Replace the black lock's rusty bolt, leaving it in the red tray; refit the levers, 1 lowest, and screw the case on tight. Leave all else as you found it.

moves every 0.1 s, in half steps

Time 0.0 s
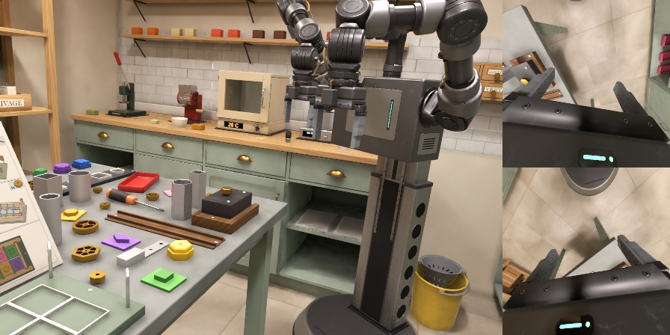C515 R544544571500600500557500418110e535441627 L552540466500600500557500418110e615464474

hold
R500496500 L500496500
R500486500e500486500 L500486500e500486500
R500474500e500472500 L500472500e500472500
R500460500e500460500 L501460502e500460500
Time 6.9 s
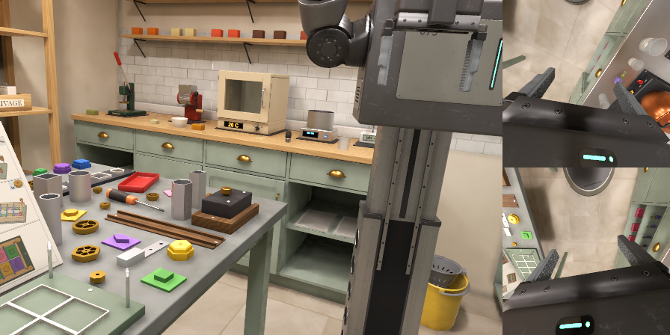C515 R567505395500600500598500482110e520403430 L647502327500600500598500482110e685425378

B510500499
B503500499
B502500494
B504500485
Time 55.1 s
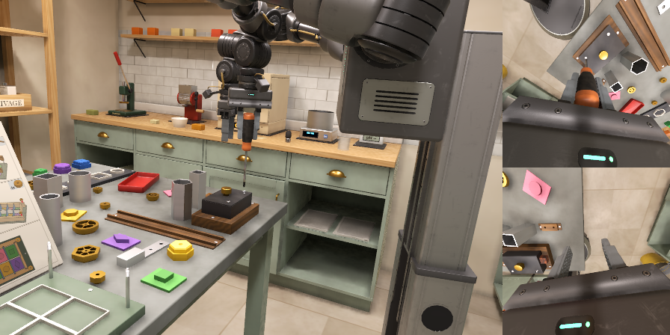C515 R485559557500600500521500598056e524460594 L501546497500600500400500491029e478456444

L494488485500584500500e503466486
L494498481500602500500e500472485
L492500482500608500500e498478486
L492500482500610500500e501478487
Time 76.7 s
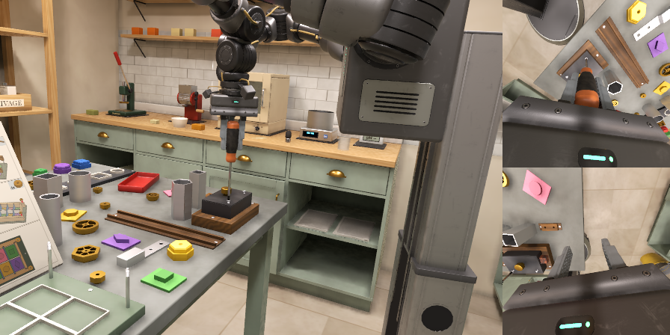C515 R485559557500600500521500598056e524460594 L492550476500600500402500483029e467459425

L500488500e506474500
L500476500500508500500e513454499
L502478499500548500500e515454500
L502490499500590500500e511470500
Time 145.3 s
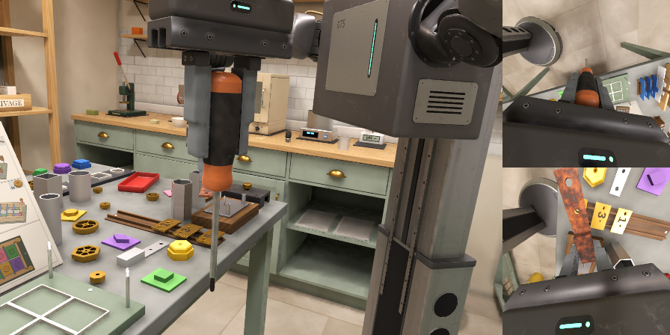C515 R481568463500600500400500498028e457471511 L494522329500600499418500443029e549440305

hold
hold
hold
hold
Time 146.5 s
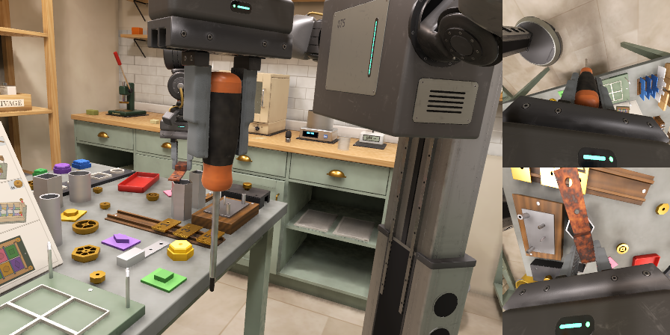C515 R456570497500600499400500501028e464471547 L494522329500600500418500443029e549440305

R418504622
R418504620501504502500
R416506621e533500554
R415506624500504500500
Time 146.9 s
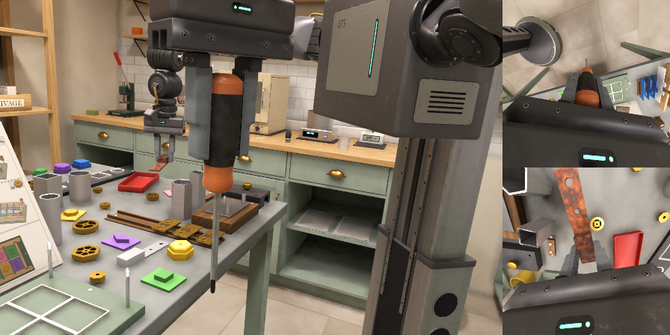C515 R439571523500600500400500504028e472472563 L494522329500600500418500443029e549440305

R416504621
R417504619501502502500e508518514
R420504615501502502500e499520503
R427504606501504502500e490522487
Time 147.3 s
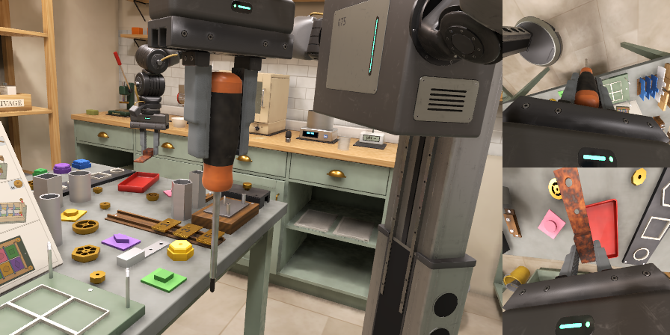C515 R422573548501600499400501506028e474475566 L494522329500600500418500443029e549440305

R446502579e487516479
R464500549e487510479
R482496520
R495498504
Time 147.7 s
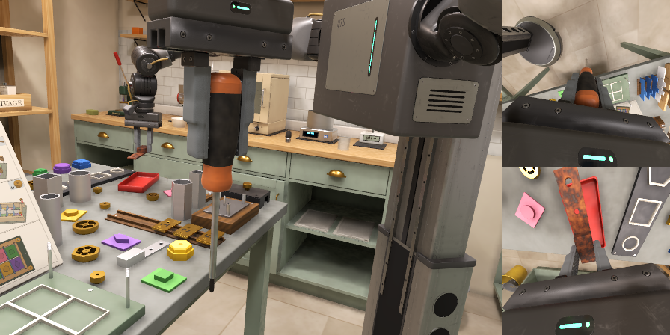C515 R415573557500600500400500507028e472477563 L494522329500600500418500443029e549440305

hold
hold
hold
hold
R499512503 Le503506503
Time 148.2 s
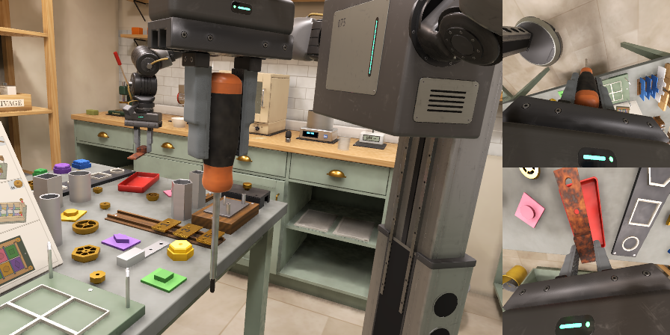C515 R416573557500600500400500507028e472477563 L494522329500600500418500443029e549440305

R499530509
R499556520
R495572526
R497582523
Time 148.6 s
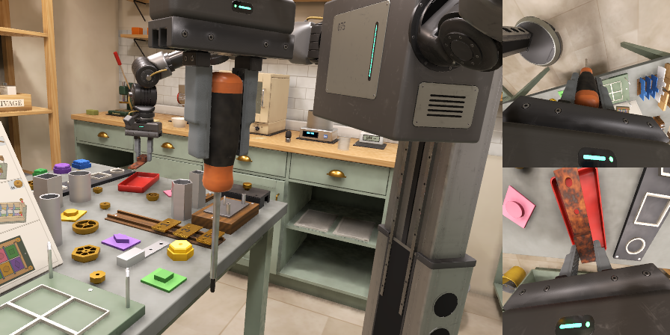C515 R415584561500600500400500507028e470485561 L494522329500600500418500443029e549441305

R496576512500500500500
R500558504
R500540500
R502524499
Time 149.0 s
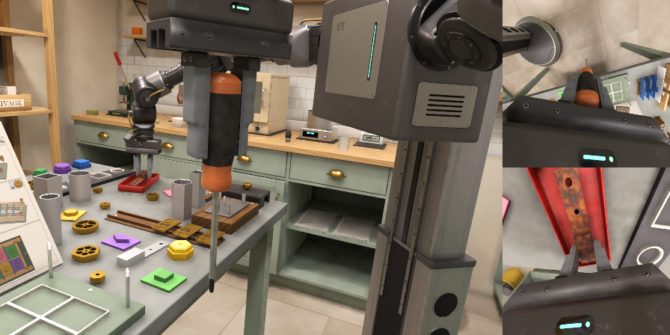C515 R414597562500600500400500507028e469495556 L494522329500600500418500443029e549441305

R502514499
hold
R500500500
hold
hold
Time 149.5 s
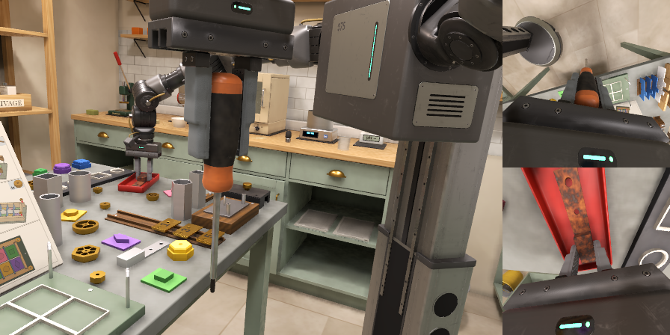C515 R415599562500600500400500507028e468497555 L494522329500600500418500443029e549441305

R502500499500500500518
hold
hold
hold
hold
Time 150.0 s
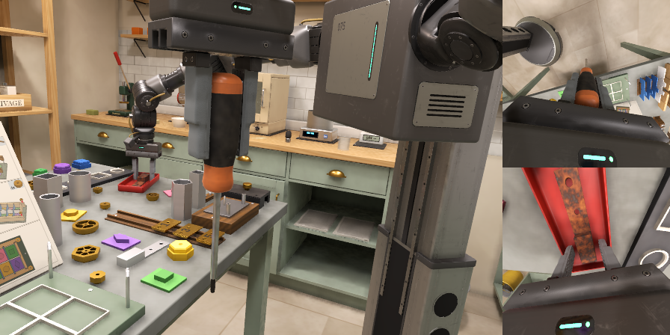C515 R415600562500600500400500507046e468497555 L494522329500600500418500443029e549441305

hold
R500496500
R501488502
R501468502
R500444500
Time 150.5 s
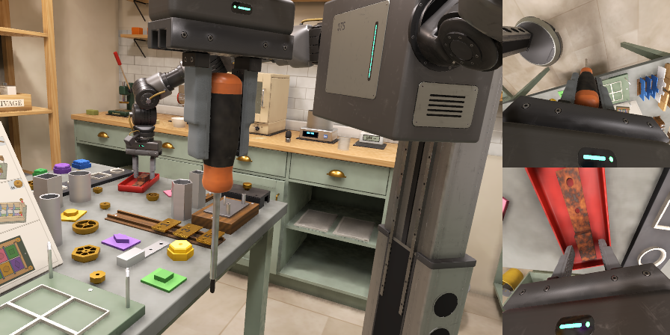C515 R415597562500600500400500507046e469495556 L494522329500600500418500443029e549441305

R502424495500504500500
R504414488500510500500
R510424466500526500500
R515448437500546500500
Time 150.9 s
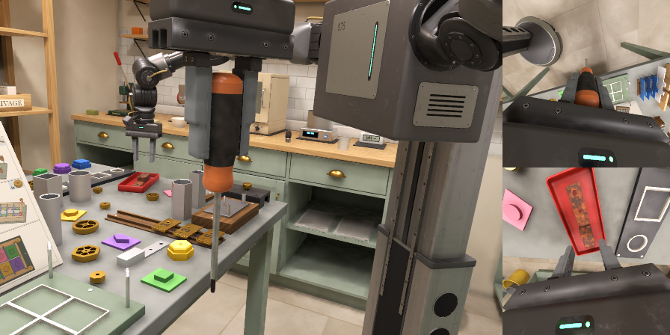C515 R415581559500600500401500516046e471483562 L494522329500600500418500443029e549441305

R521474414499564498500
R523490398499576498500
R526500390499582498500
R526502385500584500500
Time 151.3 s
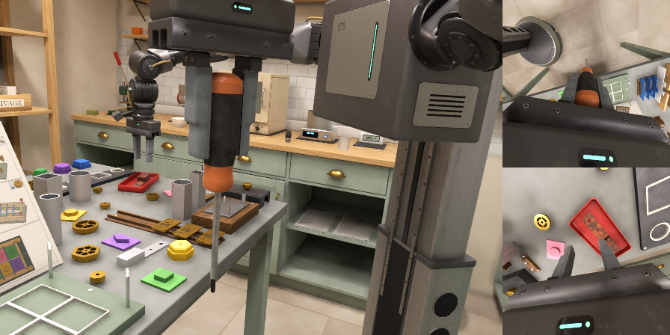C515 R420577539500600500422500562046e471483562 L494522329500600500418500443029e549441305

R527500387500584500500
R527500387500584500500e476506458
R527500387499586498500e472496447
R527500387499586498500e471494441
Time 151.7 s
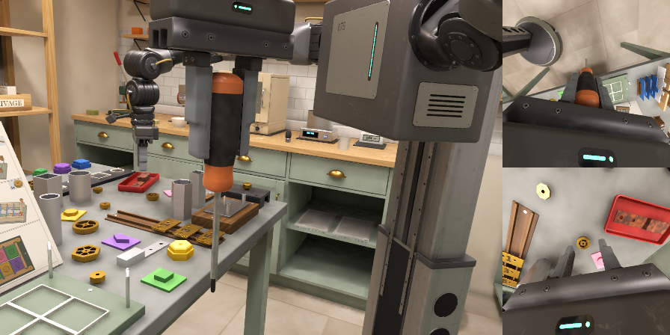C515 R426578516500600500471500596046e466485554 L494522329500600500418500443029e549441305

R527500387500586500500e471500436
R528500389500584500500e474498433
R526498390498584501500e472498427
R525498388498586501500e476496421
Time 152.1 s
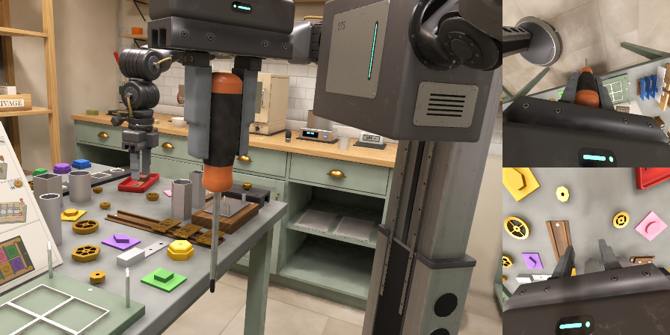C515 R431577493500600500530500595046e461484540 L494522329500600500418500443029e549441305

R527500387500586500500e479496411
R528500389499584498500e479496407
R527500387499584498500e487502406
R526500390500584500500e493498404
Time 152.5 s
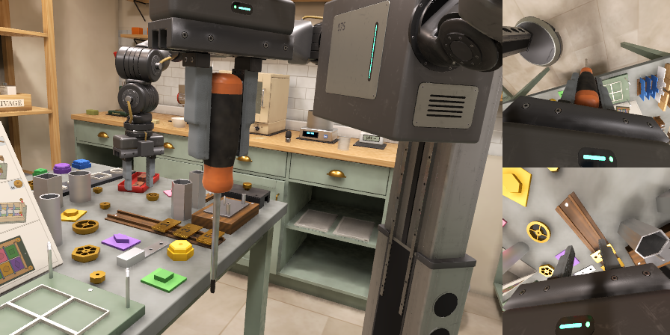C515 R437577469500600500579500561046e457484521 L494522329500600500418500443029e549441305

R528500389500584500500e498500401
R528500389500586500500e503500397
R525498388500586500500e511500396
R525500388500584500500e517502394
